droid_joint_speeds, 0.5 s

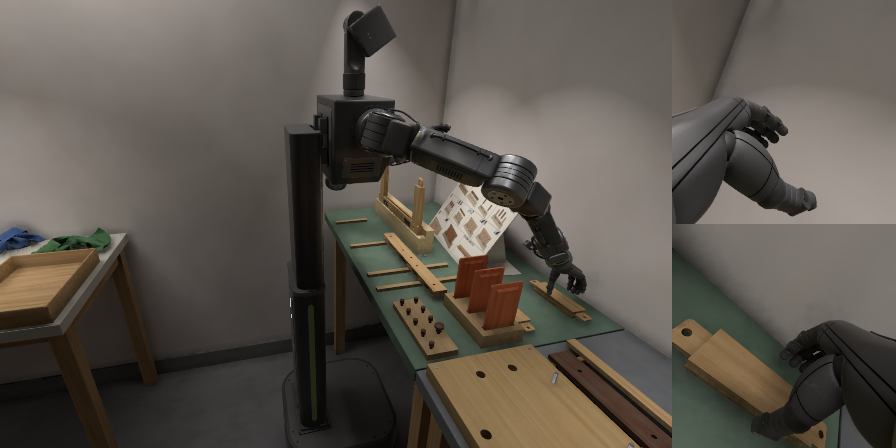R joints 74 42 -122 63 -129 16 -117, 610 -335 45, 0 0 -100, 100 2 0, 63, tips 13 1 104, 18 77 106, 3 77 106, -10 77 102, -23 78 90. L joints -3 32 -15 137 127 45 -64, 499 219 415, 95 -29 -12, -29 -66 -69, 62, tips 13 -2 104, 18 -77 105, 3 -77 106, -11 -78 102, -23 -78 91. Torso joints 923. Base. Camera -241 -1050 640, 21 90 -39, 97 -22 0

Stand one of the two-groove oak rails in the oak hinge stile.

[-0.12, -0.11, 0.00, -0.21, 0.04, -0.10, -0.01, 0.22, 0.000, 0.000, 0.000, 0.000, 0.000, 0.000, 0.000, 0.000, 0.000, 0.000, 0.000, 0.000, 0.000, 0.000, 0.000, 0.00, 0.00, 0.00, 0.00, 0.00, 0.00, 0.00, 0.23, 0.000, 0.000, 0.000, 0.000, 0.000, 0.000, 0.000, 0.000, 0.000, 0.000, 0.000, 0.000, 0.000, 0.000, 0.000, 0.000, 0.000, 0.000, 0.000]
